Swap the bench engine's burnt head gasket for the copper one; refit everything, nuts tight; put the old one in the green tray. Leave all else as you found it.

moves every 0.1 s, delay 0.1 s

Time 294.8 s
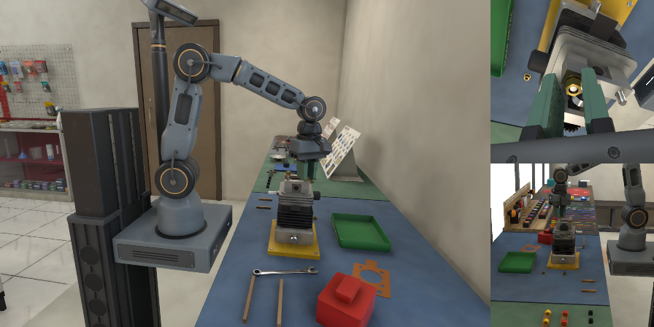C514 R546560440500600500404500472020e466480441

hold
hold
hold
hold
hold
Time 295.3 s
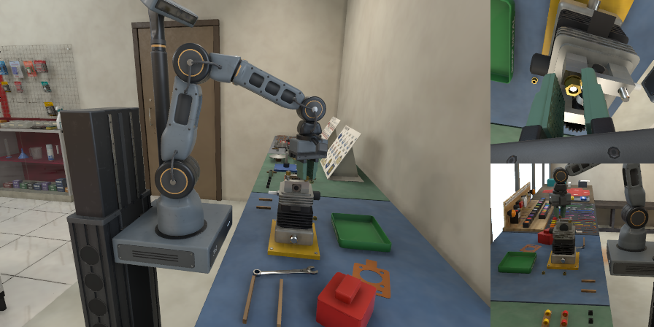C514 R545560440500600500404500472013e466480441

hold
hold
R501500500500497500500
R501500500500477500500
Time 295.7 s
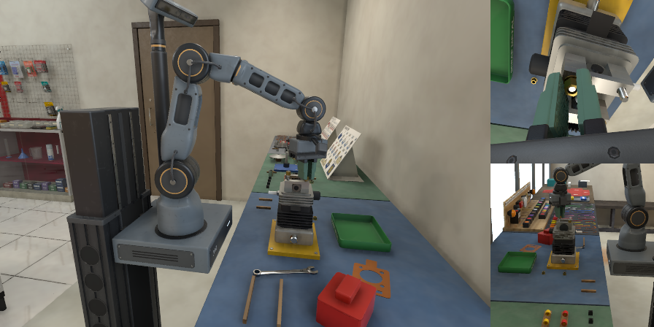C514 R545560440500600500406500467012e466480441

R501500500500456500500
R501500500500445501500
R501499500500442501500
R501499500500442501500
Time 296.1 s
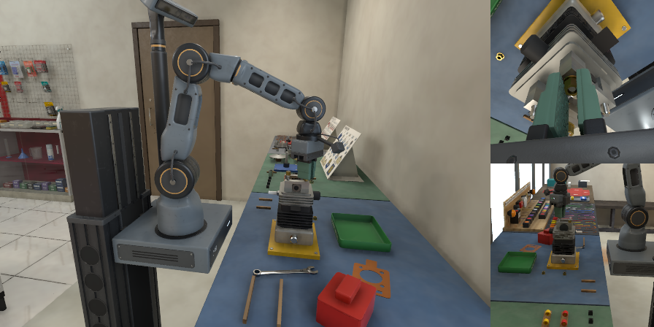C514 R545560440500600500458500409012e466480441

R501499500500443500500
R501499500500443500500
R501499500500442501500
R501499500500442501500
